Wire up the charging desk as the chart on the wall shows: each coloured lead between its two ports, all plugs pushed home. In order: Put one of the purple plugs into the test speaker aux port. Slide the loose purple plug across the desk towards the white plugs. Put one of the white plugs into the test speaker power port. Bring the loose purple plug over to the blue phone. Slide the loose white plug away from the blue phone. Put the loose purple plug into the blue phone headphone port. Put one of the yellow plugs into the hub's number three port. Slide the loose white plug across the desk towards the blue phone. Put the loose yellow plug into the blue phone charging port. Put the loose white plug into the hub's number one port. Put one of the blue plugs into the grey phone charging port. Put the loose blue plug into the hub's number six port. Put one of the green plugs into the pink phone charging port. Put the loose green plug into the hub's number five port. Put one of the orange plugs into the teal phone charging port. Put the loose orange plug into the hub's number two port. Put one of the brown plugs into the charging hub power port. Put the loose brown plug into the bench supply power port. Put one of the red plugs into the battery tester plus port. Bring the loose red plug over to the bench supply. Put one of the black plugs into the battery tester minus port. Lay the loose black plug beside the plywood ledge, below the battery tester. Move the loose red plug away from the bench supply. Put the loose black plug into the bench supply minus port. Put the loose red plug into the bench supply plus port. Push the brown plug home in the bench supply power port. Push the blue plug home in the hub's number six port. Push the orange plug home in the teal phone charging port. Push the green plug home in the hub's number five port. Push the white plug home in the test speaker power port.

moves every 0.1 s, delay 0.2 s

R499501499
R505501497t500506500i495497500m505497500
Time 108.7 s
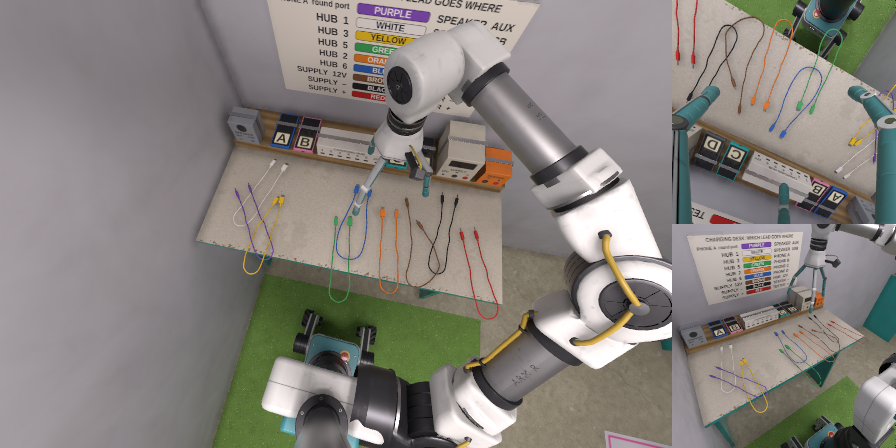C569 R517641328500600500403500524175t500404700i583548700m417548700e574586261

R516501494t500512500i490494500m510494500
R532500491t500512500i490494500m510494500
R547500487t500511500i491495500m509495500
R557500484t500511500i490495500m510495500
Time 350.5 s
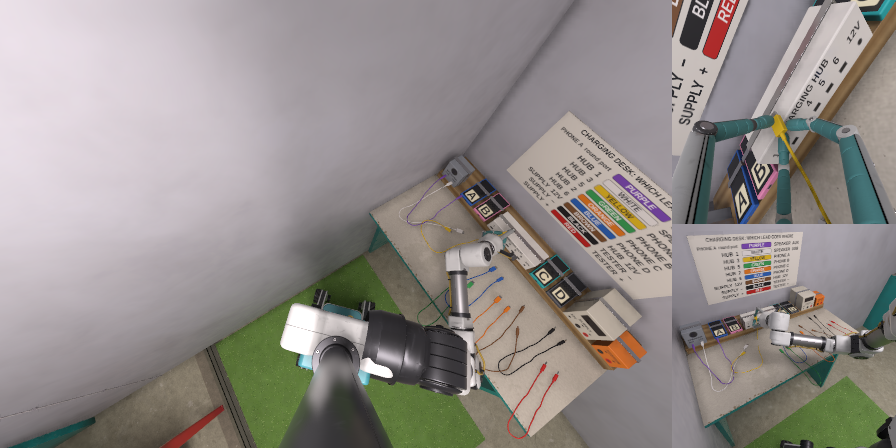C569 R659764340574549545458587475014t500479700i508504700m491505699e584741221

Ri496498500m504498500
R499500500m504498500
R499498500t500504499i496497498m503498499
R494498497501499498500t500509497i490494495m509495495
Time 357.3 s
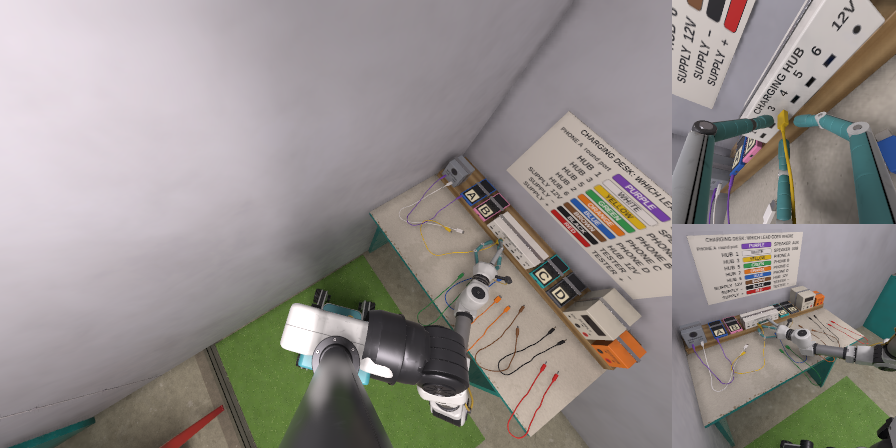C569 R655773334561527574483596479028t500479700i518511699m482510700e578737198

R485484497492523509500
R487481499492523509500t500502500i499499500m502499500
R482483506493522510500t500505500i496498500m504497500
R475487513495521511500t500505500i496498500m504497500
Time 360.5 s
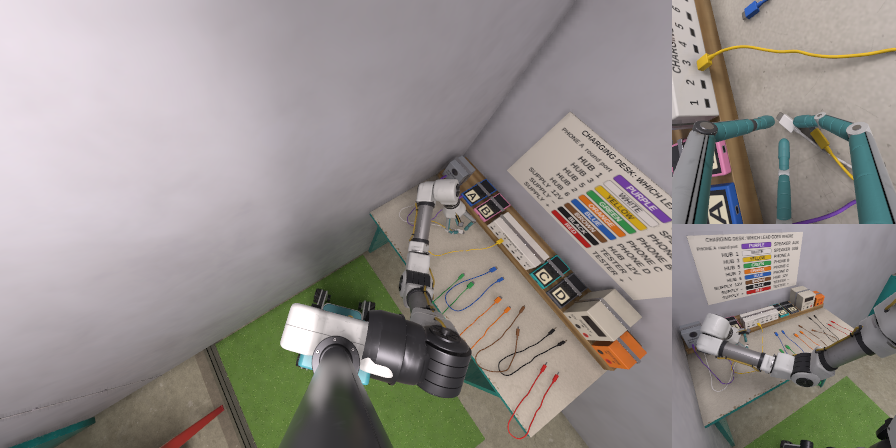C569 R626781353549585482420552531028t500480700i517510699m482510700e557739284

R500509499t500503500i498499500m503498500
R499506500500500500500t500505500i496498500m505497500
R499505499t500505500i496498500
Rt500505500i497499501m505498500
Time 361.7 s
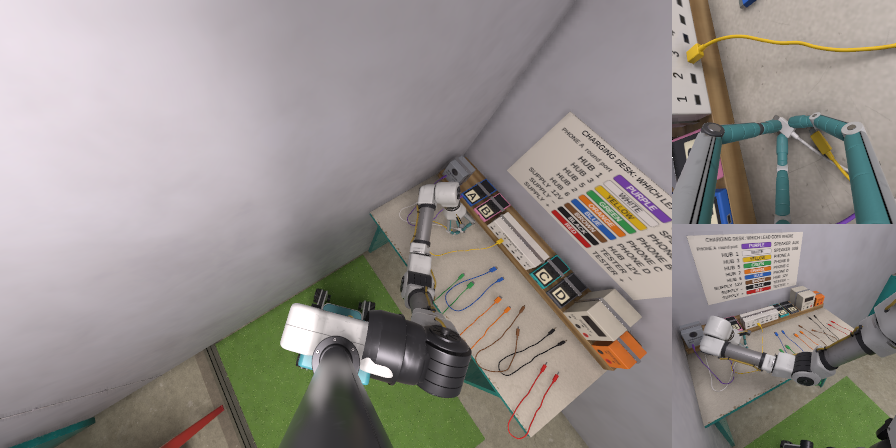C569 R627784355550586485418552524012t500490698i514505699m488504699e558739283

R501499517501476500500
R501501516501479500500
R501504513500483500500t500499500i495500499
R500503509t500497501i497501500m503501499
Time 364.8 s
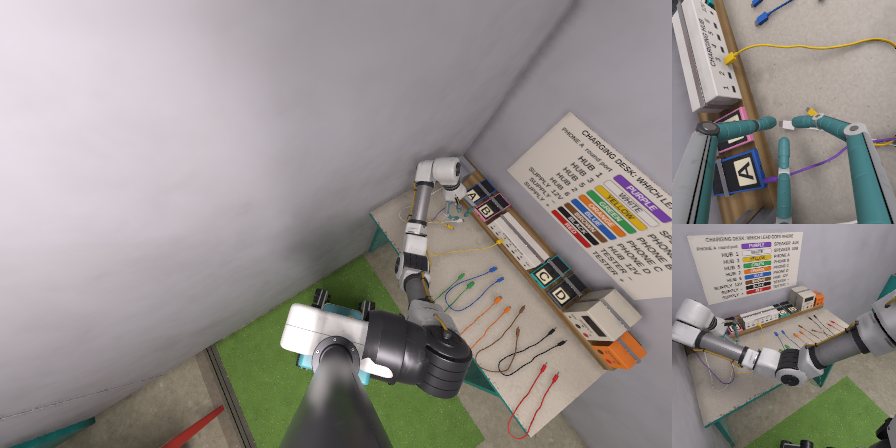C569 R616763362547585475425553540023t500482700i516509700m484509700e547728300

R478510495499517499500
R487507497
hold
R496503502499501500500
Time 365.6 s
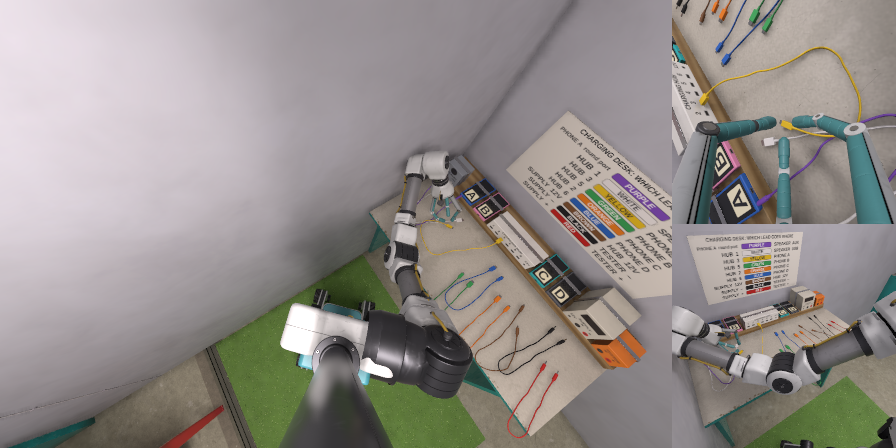C568 R606766361540584463439555557023t500482700i516509700m484509700e542724307

R506517500501489501500
R510524498501484502500
R515525494502482502500
R517528493502484502500
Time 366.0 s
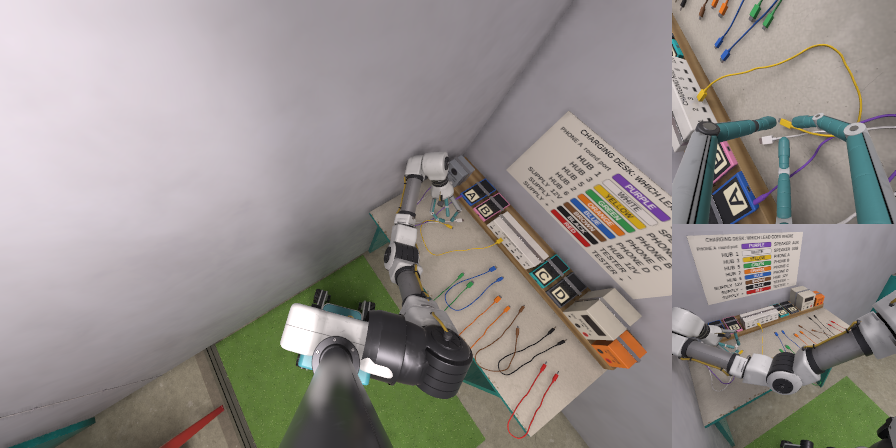C569 R607769359542584466435554553023t500482700i516509700m484509700e542727301

R518533495502487502500
R513533497
R508529498501496501500
R502521499
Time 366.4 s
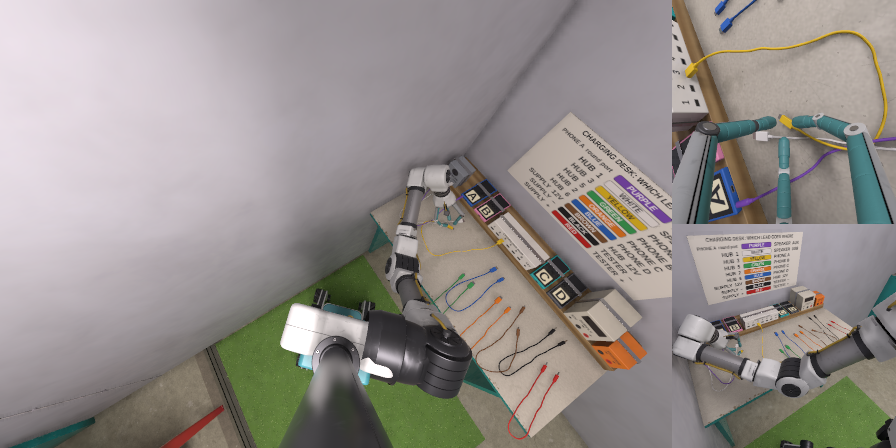C569 R614779358545586475425551542023t500482700i516509700m484509700e546733294

R499514499t500503500i497498500m503498500
R499508499t500505500i495497500m505497500
R499507498t500505500i495498500
R500507498t500505500i495499500m505499500
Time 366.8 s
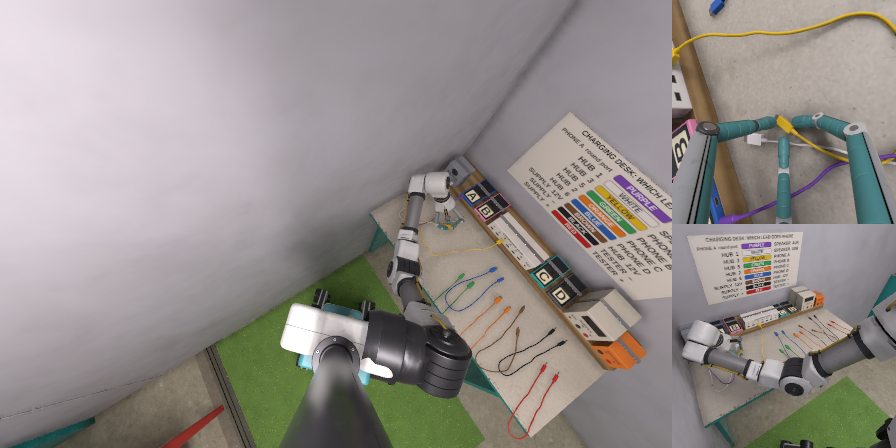C569 R616785359545586477424551540019t500484700i515507700m486507699e546734294

Rt500504499i495499499m505500499
R500506497t500504498i494499498m507499498
Rt500504499i494499499
R500504497i494499499
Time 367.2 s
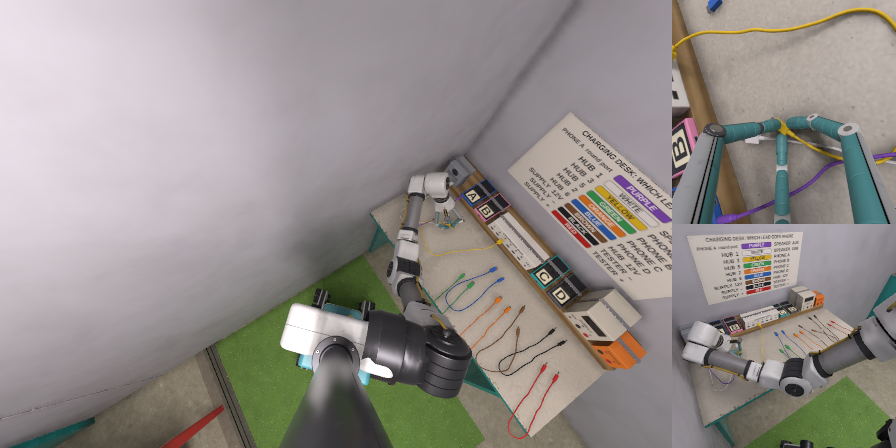C569 R616785359545586477424550540010t500490699i511503699m488503699e547734294

R500502497
R500499497
R500494497t500502499
R499487497m507499499
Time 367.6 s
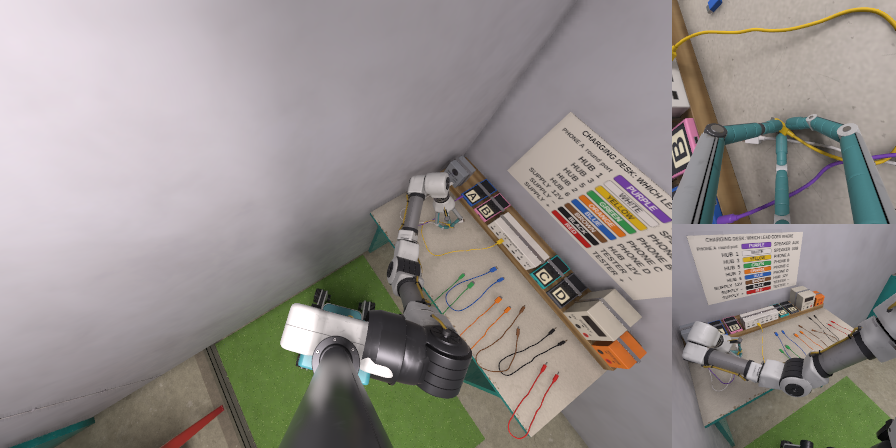C569 R616785359545586477424551540008t500491699i510503699m488503698e547734294

R499482498
R498484499t500501500
hold
hold
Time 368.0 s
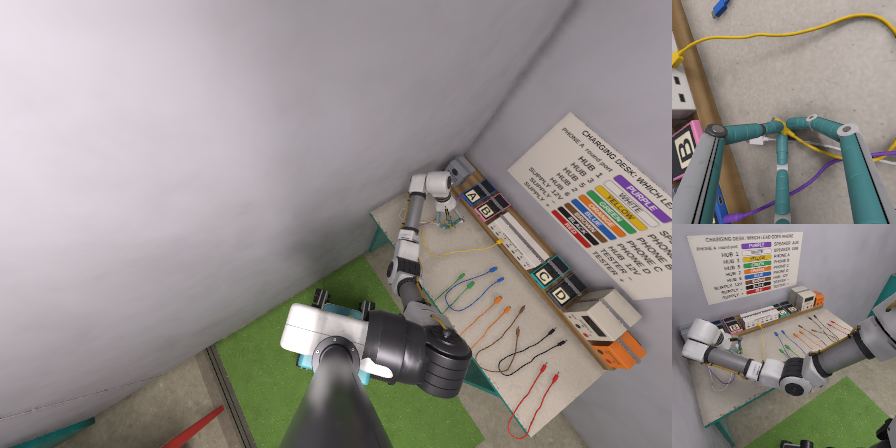C569 R616781358545586476424550540007t500493698i510504699m489504699e546733294

hold
hold
R499490500500499499500
R499480500500497499500
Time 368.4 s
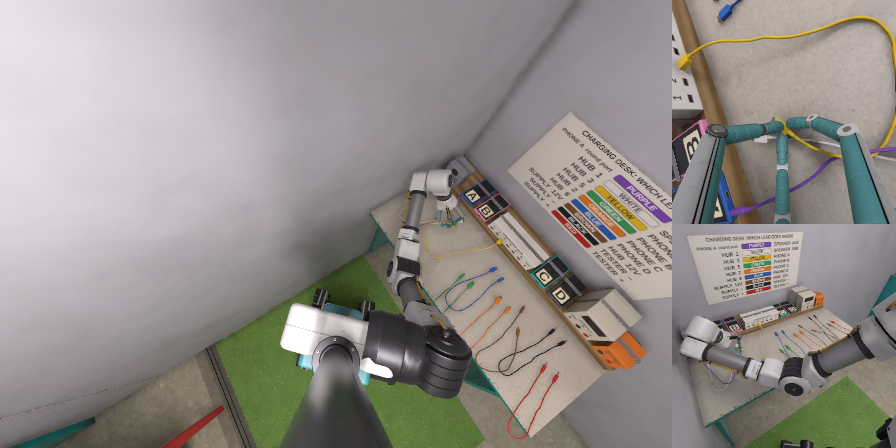C569 R615780358545586476424551540007t500493698i510504700m489504699e546733294

R501473502500491499500
R503473504500485498500
R507478510500481497500
R511483515500479497500
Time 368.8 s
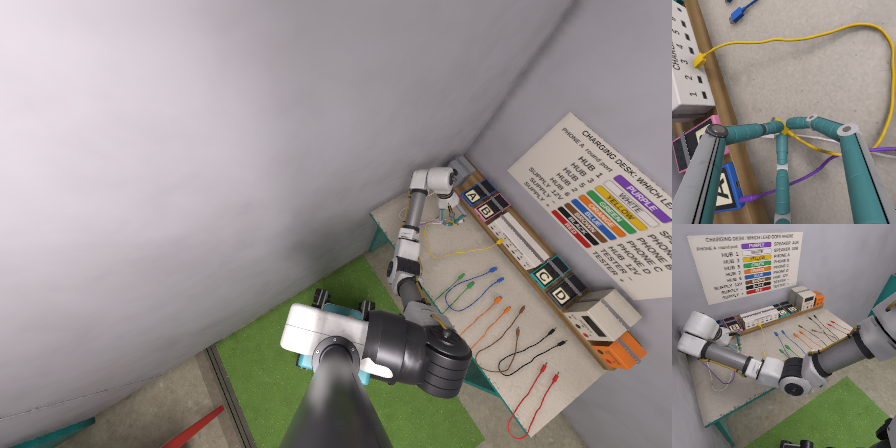C569 R616773359547586480421551534007t500493698i510504700m489504699e546734293

R514489519500478497500
R516495520500478497500
R516498520500477497500
R517500520500478497500e514502494
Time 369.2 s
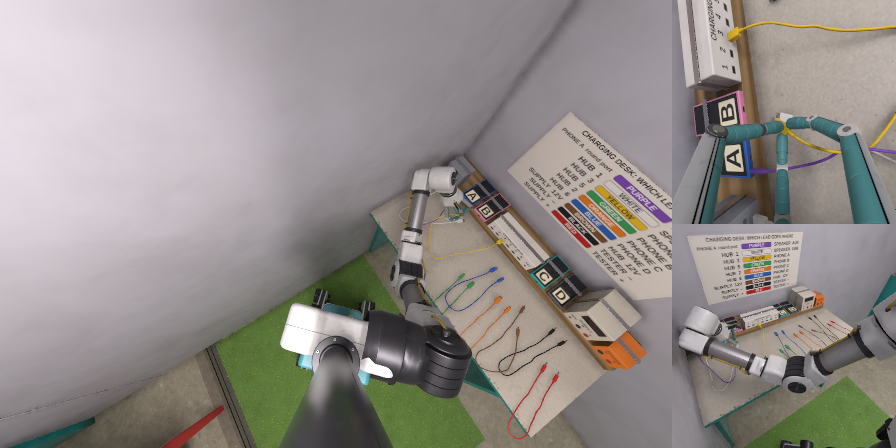C569 R621768366553584493417554514007t500493698i510504700m489504699e550735291

R518500520500477497500
R519501520501478497500
R521500518501477497500
R522501516501478497500
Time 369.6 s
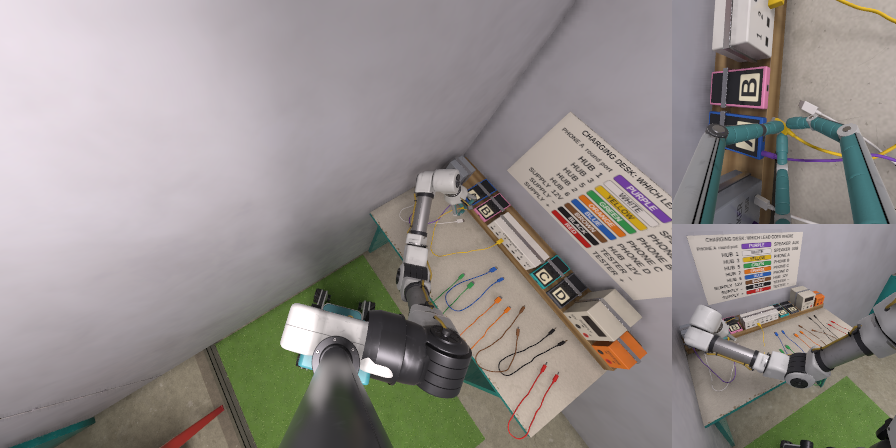C569 R627768374556582506418557492007t500493698i510504700m489504699e555736288

R523502514501478497500
R521505512501478497500
R513511506500482498500
R502514500500487499500i495499499m505499499
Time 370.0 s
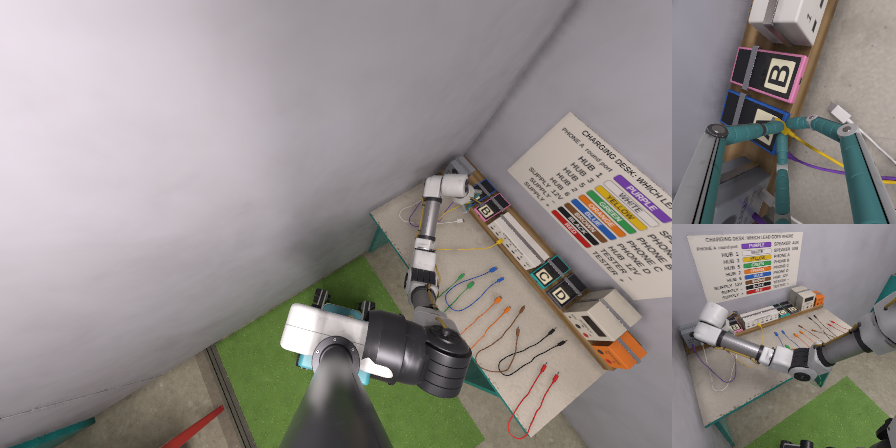C569 R635768380555580521425559472007t500493698i510504700m489504699e562737284

R496512498i498500500m502500500
R494508498t500499500i501500500m499500500
R495504498t500498500i501501500m499501500
R495504498t500499500i499500500m501500500
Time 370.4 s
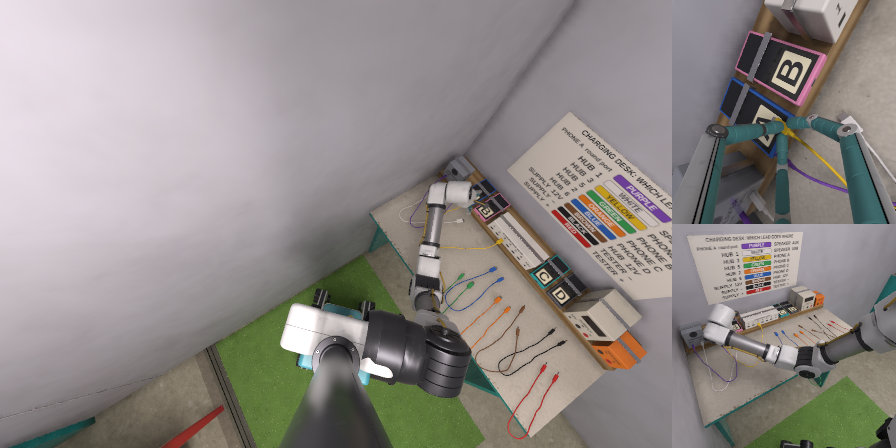C569 R635772381553580527429560464008t500493698i511504700m488504700e564739280

R495505498i500501500m500501500
R494505497501499499500t500498500i503502500m497502500
R495506497502497497500t500491500i507505499m494505500
R496506496504495494500t500491500i505505499m495505500
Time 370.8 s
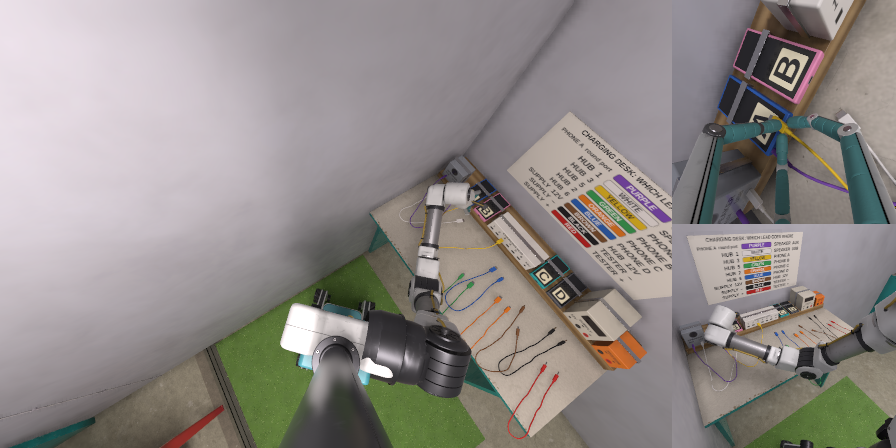C569 R634773381554580528429560464013t500488699i513505700m487505700e563740279

R498505497505494491500t500492500m498503500
R499504496505494490500i500501500
R499502498504496492500
Rt500502501
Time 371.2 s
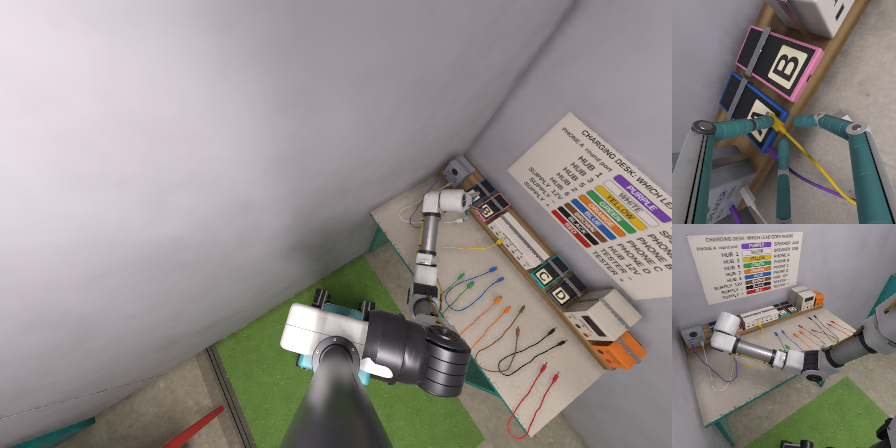C569 R634774380558574535436568463028t500478699i517510699m483509700e563743272

Rt500503500
Rt500503500
hold
hold
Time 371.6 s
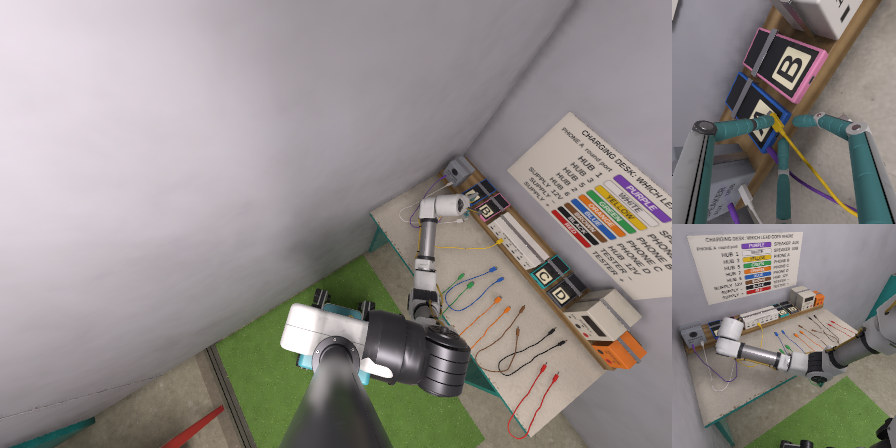C569 R634774380560571537440571463027t500480699i517509699m483509700e563744269

R498502498503500495500t500503500i498499500m503499500
R498504498506500490500t500505500i496498500m505498500e494506485
R497506498509500486500t500501500m505498500
R496507498509500485500t500499500i496498500m505497500
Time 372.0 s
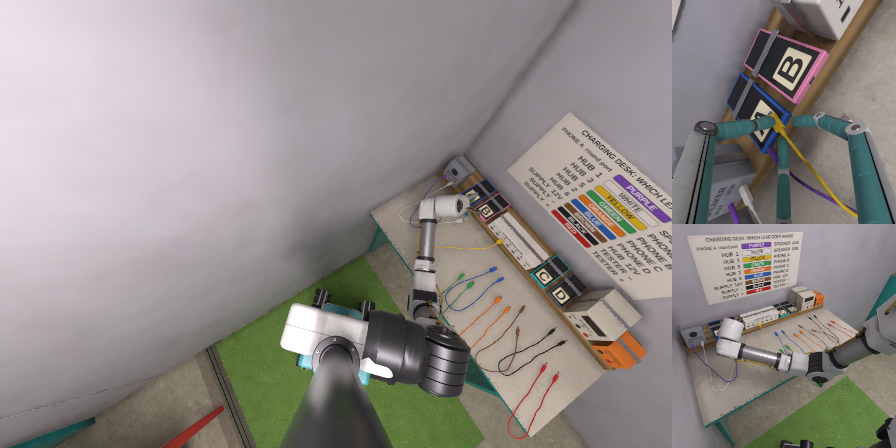C569 R634775380563567539443574465022t500482700i516508699m485508700e562745267

R496507499510500484500i496498501m505497500
R497506499509499485500m505497500
R497505500507499489500i496498500m505497500
Ri494497500m505497500
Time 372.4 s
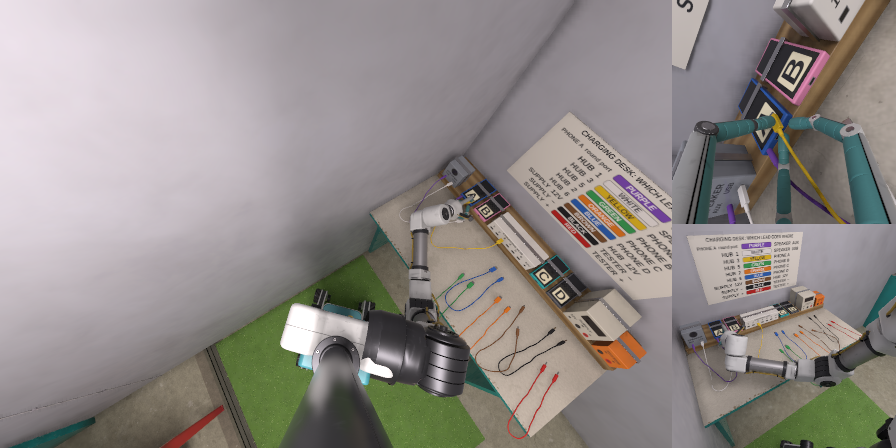C569 R634776380574551545457586474015t500480700i511506700m492505700e560748260

Rm505497500
Ri495497500m505497500
R499499499i494497499m505496499
R498498498500500499500i493496499m506496499
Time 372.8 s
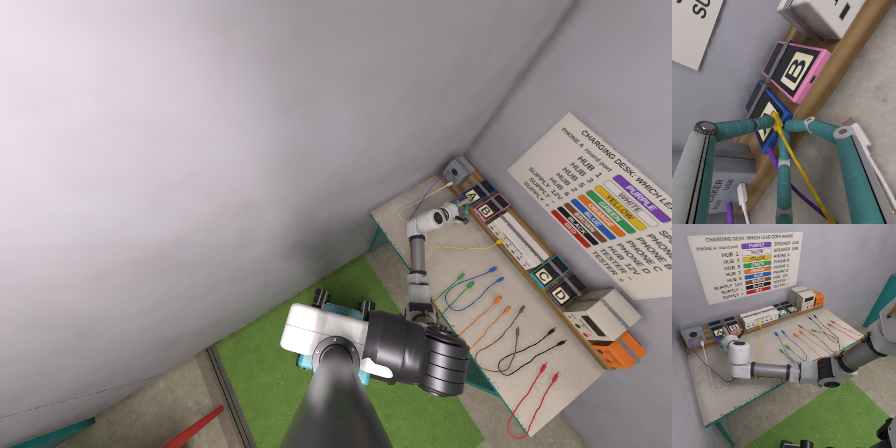C569 R634776381576545547461589476009t500480700i506503701m496503700e561748259

R490498493503500495500
R479499489505500491500t500506498i491496496m509495496
R472504492507500489500t500512496i485493492m516493492
R472507499506500490500t500515495i479490489m521490489
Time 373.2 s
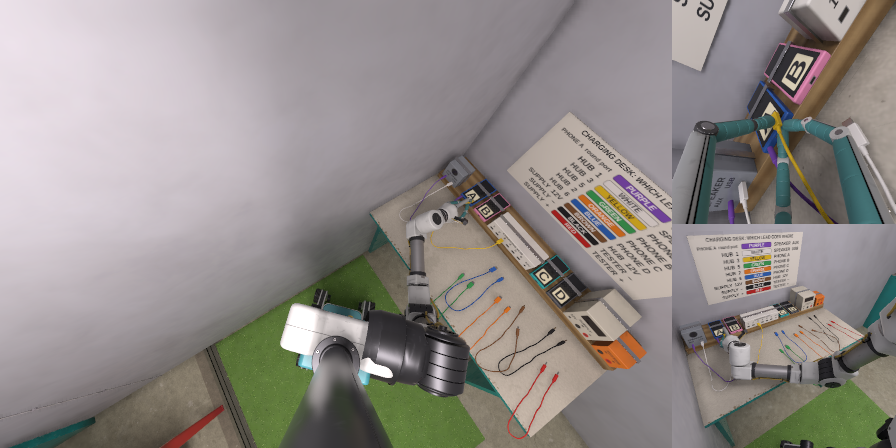C569 R632775379577541548465591478006t500481700i505501701m496500701e559749256

R481508504505500493500i480490490
hold
R496502501
hold
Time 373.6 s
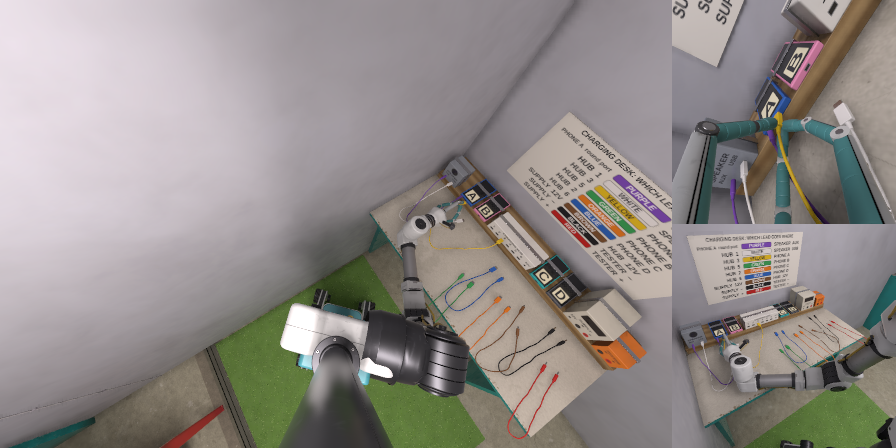C569 R625776379581531550473595484003t500484698i504500700m497500700e557750254

hold
hold
R500502499501494499500
R502503498502488497500
R504505496503483496500
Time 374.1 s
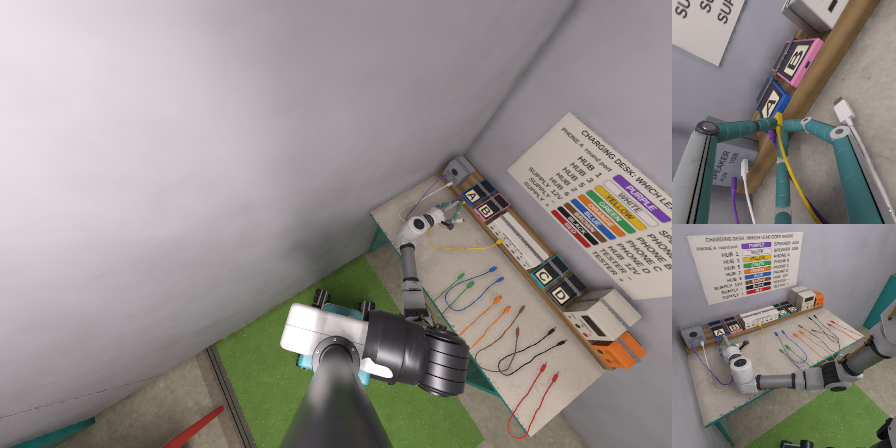C569 R625776380581531550474595484003t500484698i504500700m497500700e558750253

R504505496503482496500
R503506497503484497500
R502506498502487498500
R501505498
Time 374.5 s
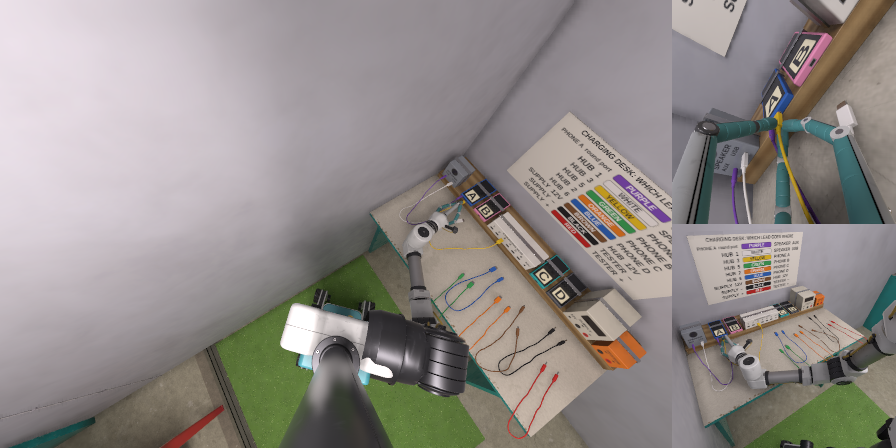C569 R626778380572526565480597483003t500484698i504500700m497500700e567749243

R501503499500496499500
hold
hold
hold
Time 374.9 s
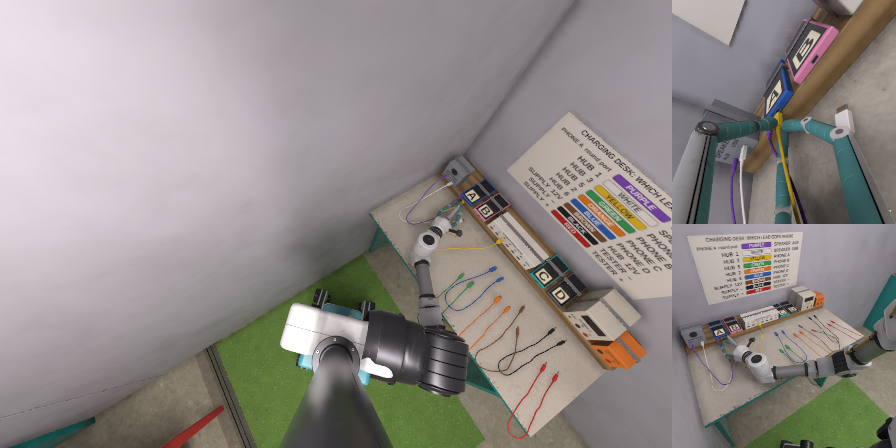C569 R626779380566524571483597482003t500484698i504500700m497500700e571748240

R500500499501499500500t500515495i478489489m523489488
R501500499501498500500t500516495i476488488m524488488
R502500499m525488487
R503500500i475488487
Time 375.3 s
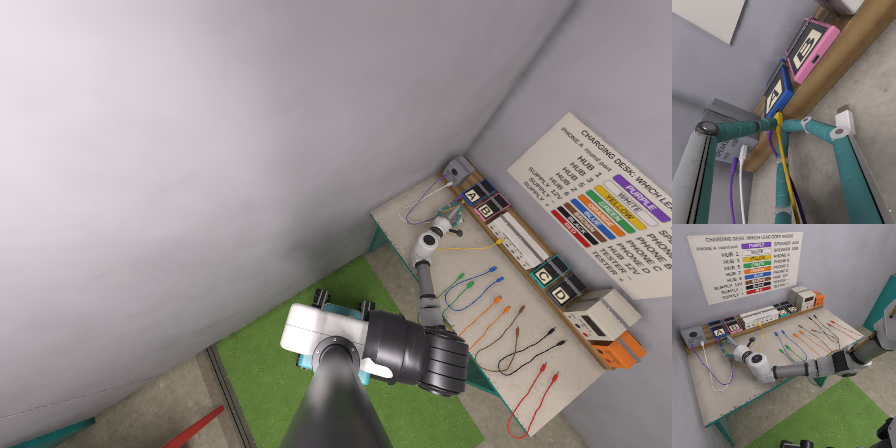C569 R626779380565524572483597483002t500484698i504500700m497500700e572748240

R502500501m525487487
R502501501
R502500502t500516495
R503500502
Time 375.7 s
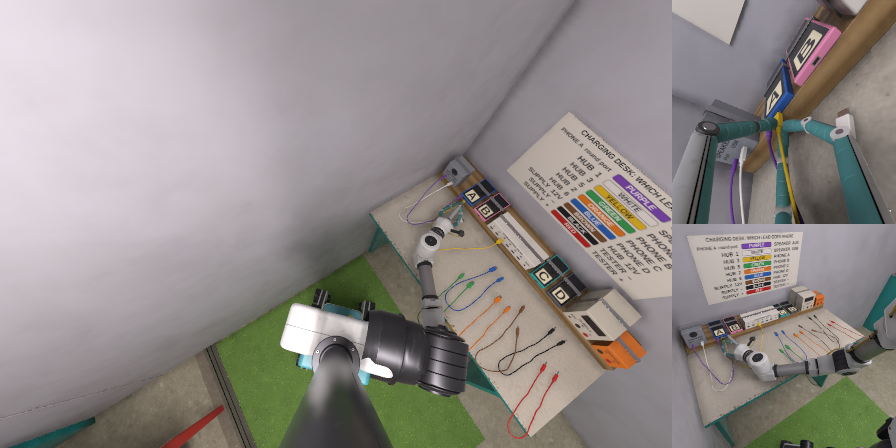C569 R627779381565524573484597483002t500485698i504500700m497500700e572748240

hold
hold
R502500501
hold
hold
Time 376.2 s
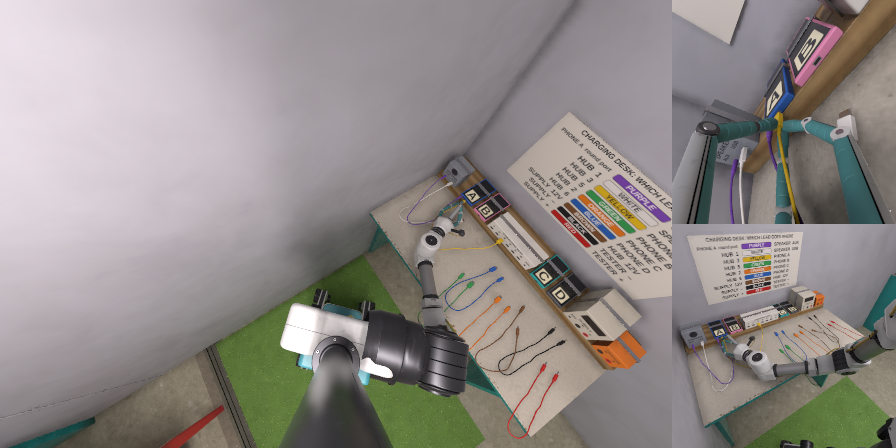C569 R628779381564524573484597483002t500485698i504501700m497500700e573748240

R503500501t500517494i474487487m526486486
R504500501
R505500502
R505500502
hold
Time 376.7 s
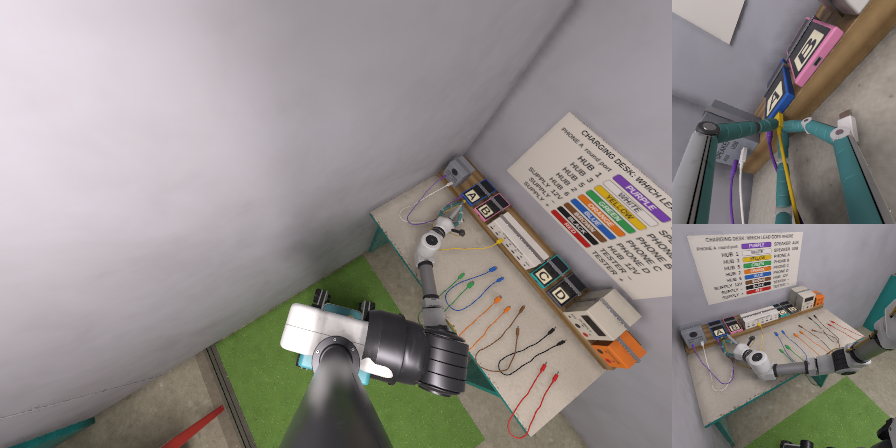C569 R628779381564524573484597483001t500486698i504501700m497501700e574748241

hold
R506500502t500517495i473485486m528485485
R507500503t500517494i472484485m529484484
R509500504
R510500504t500517494
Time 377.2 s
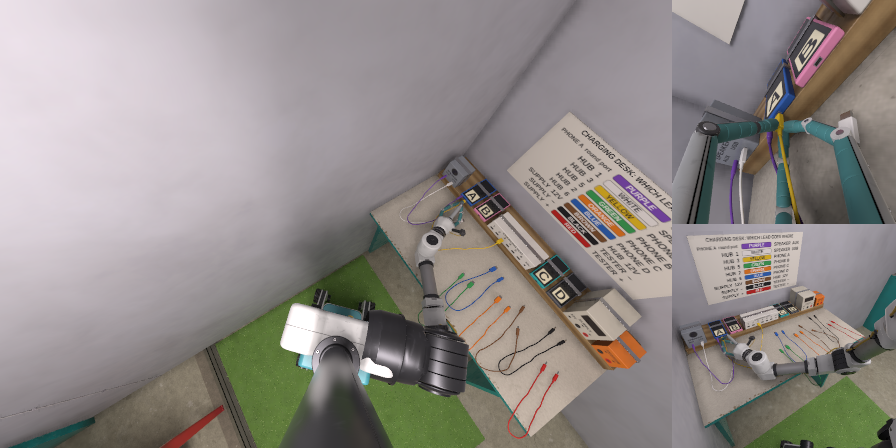C569 R629779382564524573484597483001t500487697i504502700m497501700e574747241

hold
hold
hold
hold
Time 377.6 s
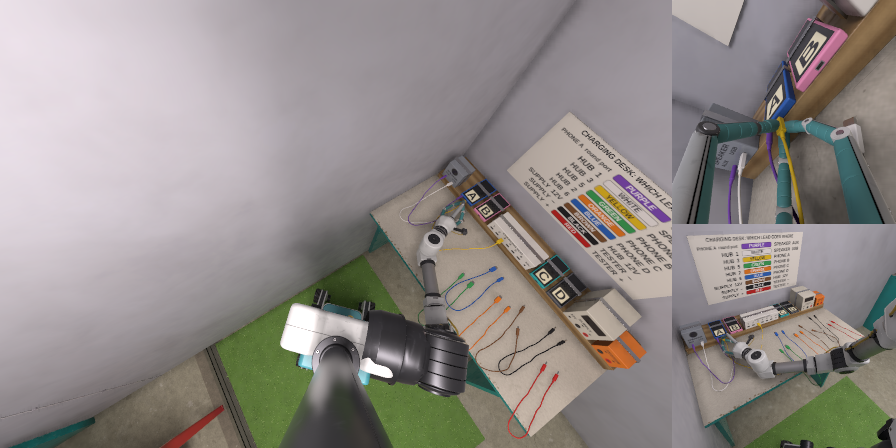C569 R631779382564524573484597483001t500488696i504502700m497502700e575747242

R504500502t500518494i469482482m532481482
R506500502t500520493i467481480m534480480
R508500503m534480479
R509500503t500520493i466480480
hold
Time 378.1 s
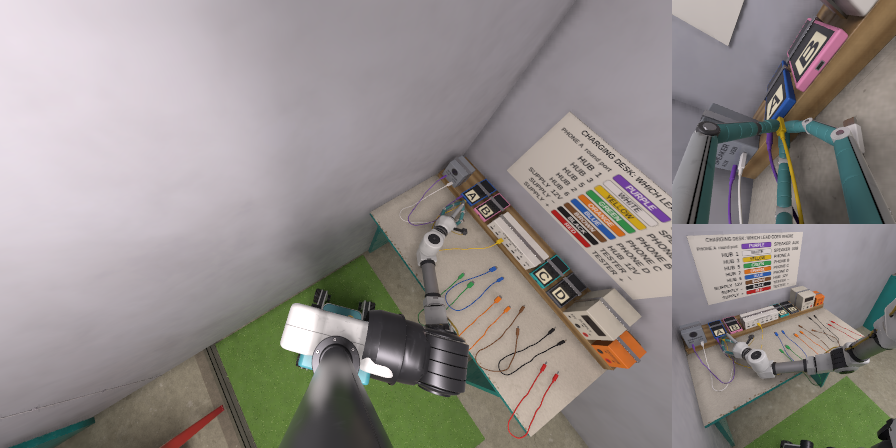C569 R631779383564524573484597483001t500488696i504502700m497502700e575747242

hold
R509500503t500521493i465479479m536478478
R510500504t500522492i464478478m537478477
Ri464478477
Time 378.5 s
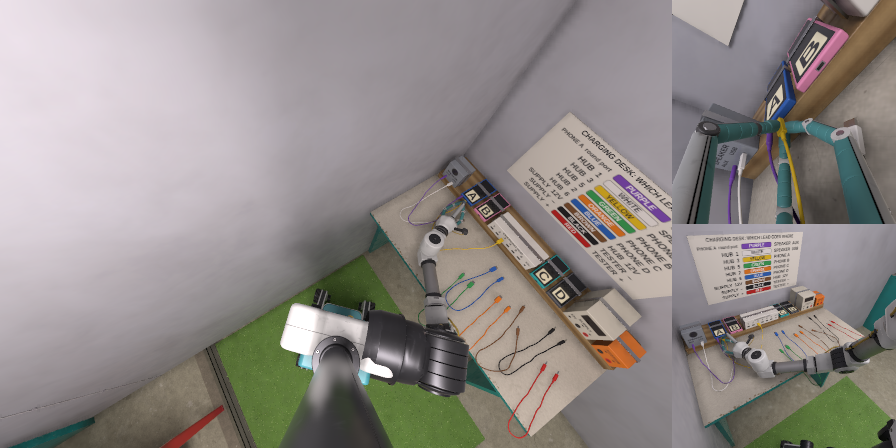C569 R632779383564524573484597483000t500489696i503503700m497503700e576747242

R509500503
hold
R510500502
hold
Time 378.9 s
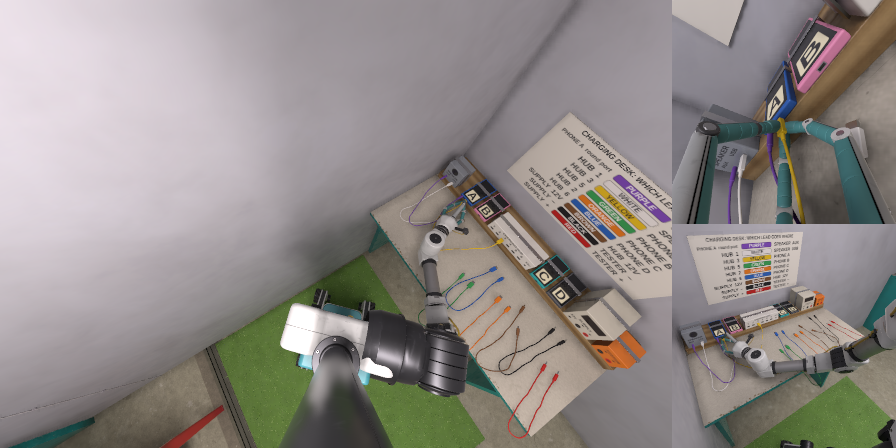C569 R633778383564524573484597483000t500489696i503503700m497503700e577747243

hold
R506500500t500519494i468480481m534480480
R503500498t500509499i485490491m516490490
R500500497t500498503i505501498m496501497
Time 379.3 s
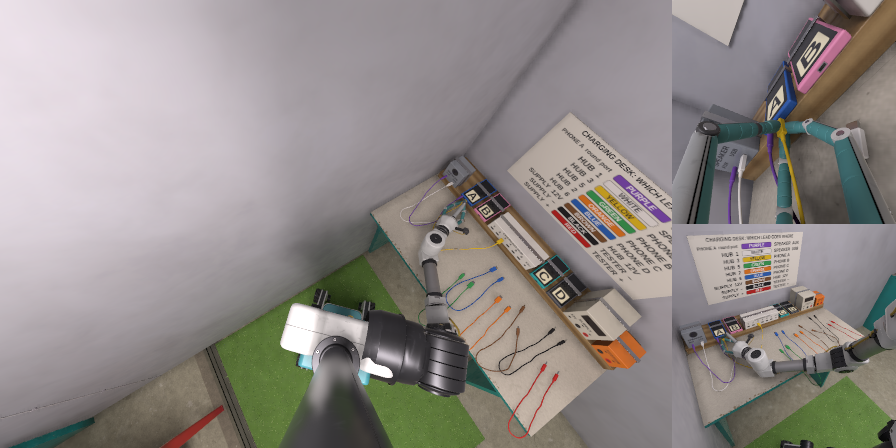C569 R633778383564524573484597483000t500489695i503503700m497503700e577747243

R497500495t500494504i512505500m489506499
R488501491t500494502
R479499487500501501500t500496501i508504501m491505501
R474495487498506503500t500499500m495503501
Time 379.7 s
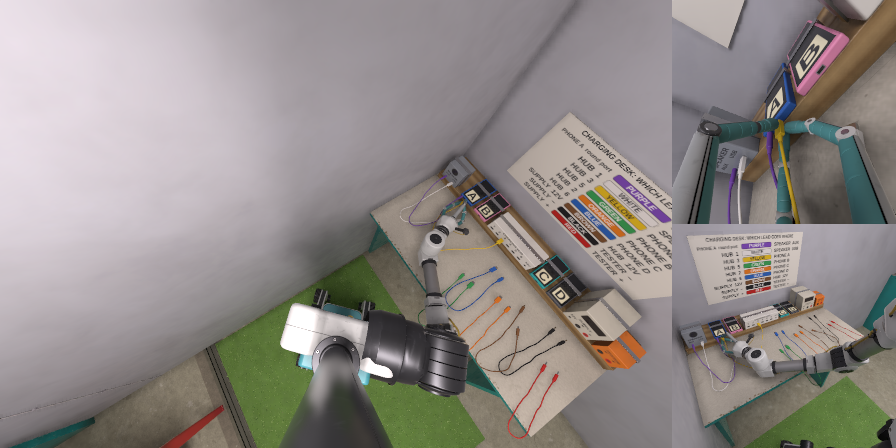C569 R632778382565524573483597483014t500484700i511506699m490506699e575747241

R476490489495511505500t500501500
R479486493493515507500
R483482495492516508500m499500500
R487479497492516509500
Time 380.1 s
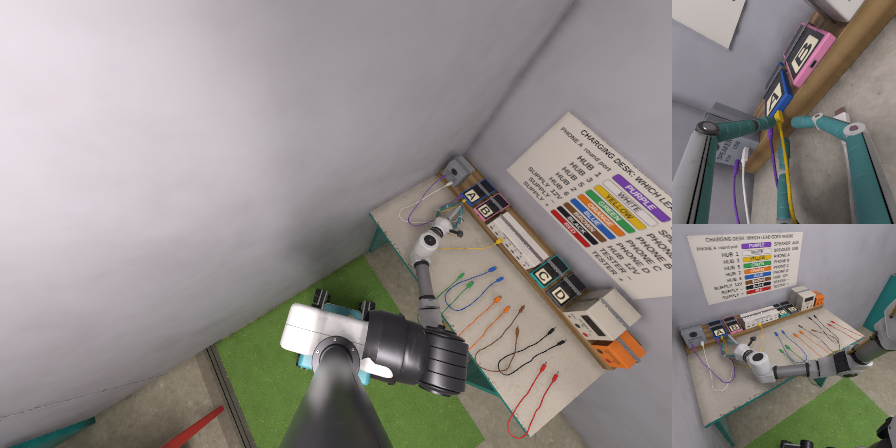C569 R624777378569529567478596481024t500482700i515509699m484510700e566750241

R489477498492516510500t500497500i502501500m497501500e468502537
R492478498492516512500
R493479497493515514500i502501500m500500499
R493480496494515515500m501499500
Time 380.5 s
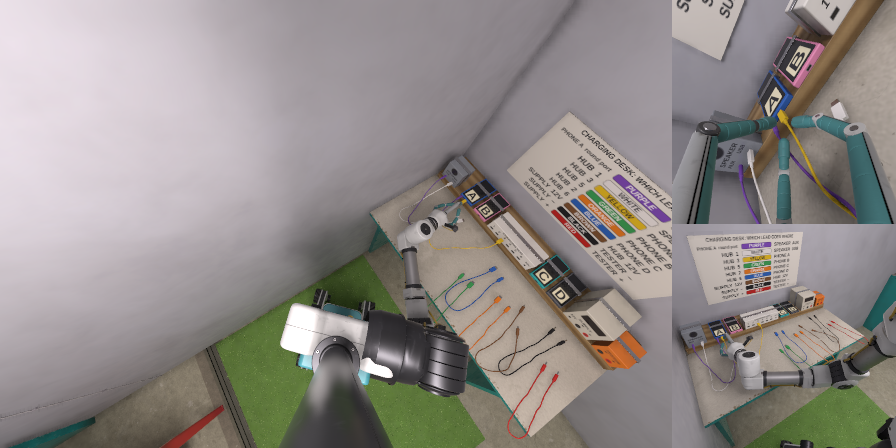C569 R621771376575541551465591478027t500481700i516509699m482511700e555751252

R493482494495514516500
R491484492495514516500
R491487491495514516500
R489490490494514516500
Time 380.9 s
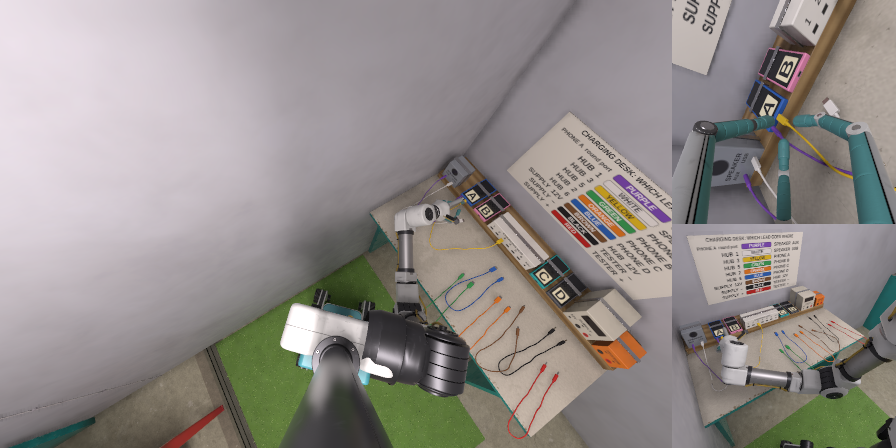C569 R619765373574558535446582479028t500479700i518510700m482510700e549749264

R489494489494514516500
R489498488494514516500
R489502488495514516500
R491505489495514516500
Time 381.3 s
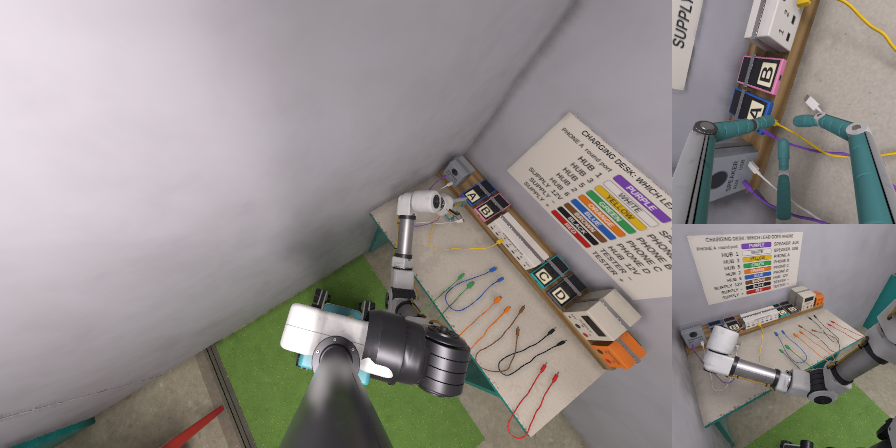C569 R616763369566572520429569484028t500479700i518510700m482510700e543745275

R492507491495513515500
R494506494496510510500
hold
R498501498499502502500
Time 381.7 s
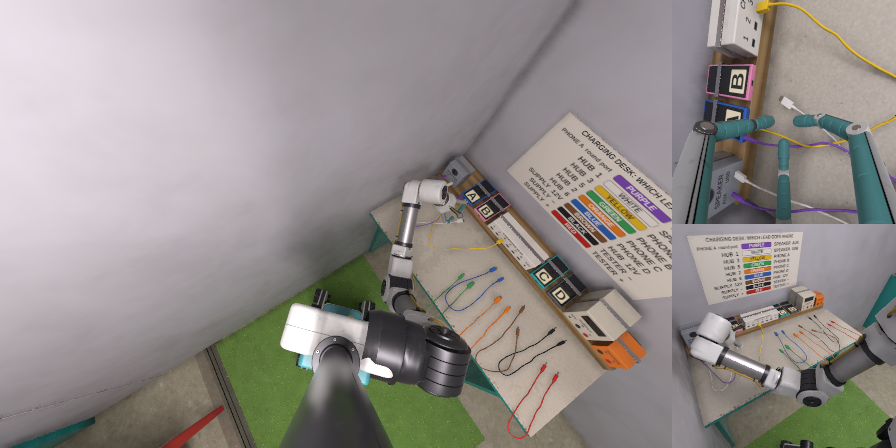C569 R612765364554584506416554493028t500479700i518510700m482510700e541741283

hold
hold
hold
R506506499500498500500
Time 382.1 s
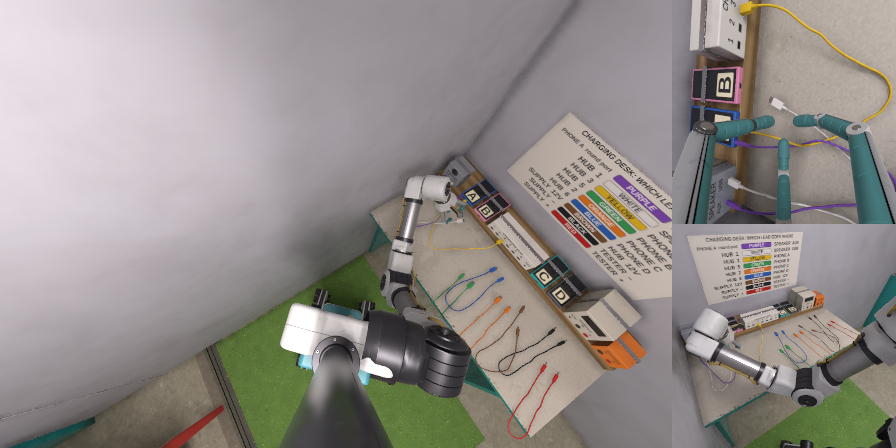C569 R612766364551586503414552495028t500479700i518510700m482510700e541740285

R513512499500497500500
R524522499500494500500
R531528500500493500500
R535532500500493500500
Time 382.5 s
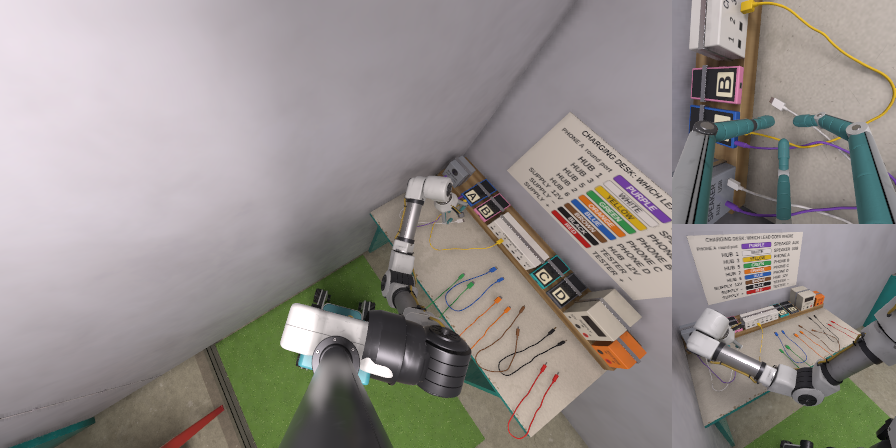C569 R614768364551586504415551493028t500479700i518510700m482510700e544741283

R533533501
R523531500
R512528500
R504520499501499499500
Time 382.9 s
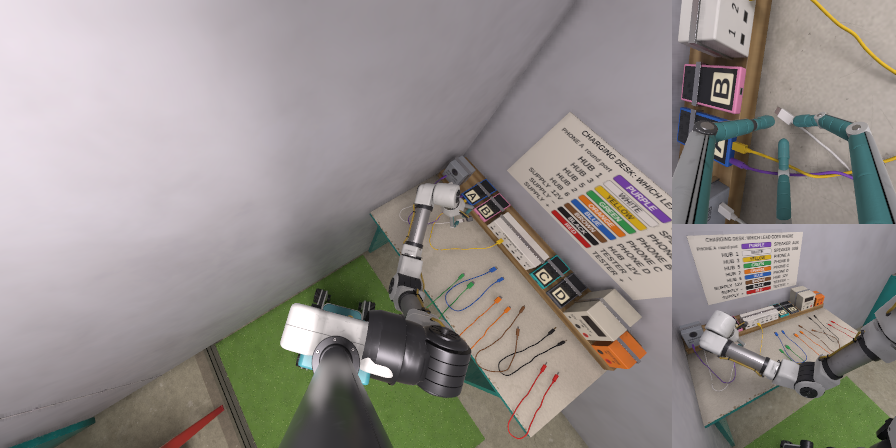C569 R625779364551586507415551487028t500479700i518510700m482510700e550742280

R500513499t500503500i497499500m503498500e499501499
R499507499t500506500i496498500m505497500
R499505499i496498500m505498500
R499505500t500505500i496499501m505499500
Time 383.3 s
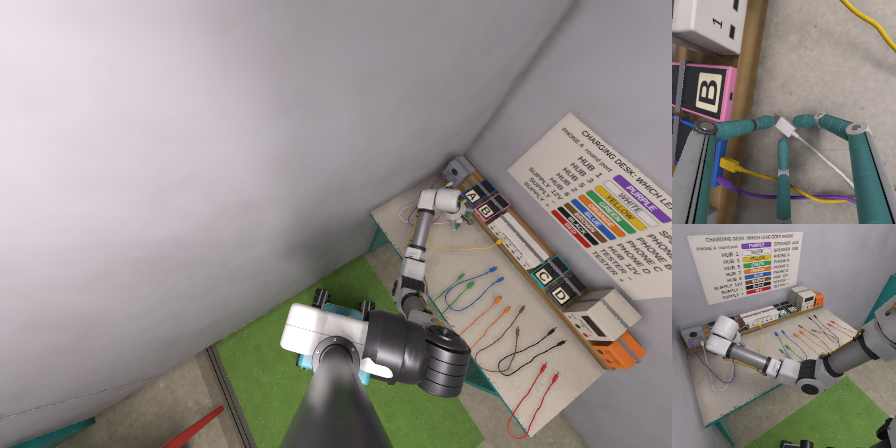C569 R628785365551586508416552486024t500481700i516508699m484508700e550742279

Rt500501500i500502501m501501500
R500504499t500505498i494499498m507499498
R500504499t500505498i494500498m507499498
R500502499i494500499
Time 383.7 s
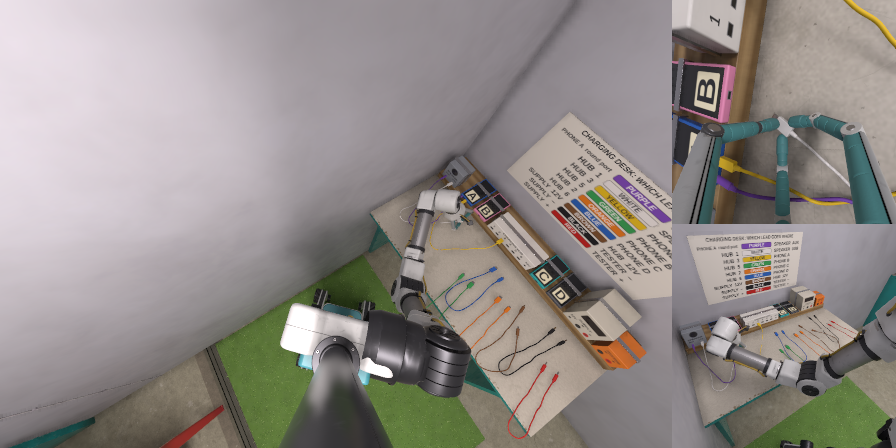C569 R628785365551585509416552486015t500487700i514505699m487505699e551742280

R500500499
R500496499
R500492499
R499485499
